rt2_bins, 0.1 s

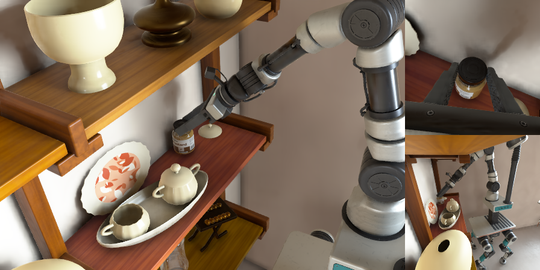R 584 -20 1146, 74 16 -65, 21 -98 0, 53. Camera 12 817 1826, 42 -70 -58, -87 -48 -6

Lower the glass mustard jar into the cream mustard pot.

0 128 128 135 128 128 128 160
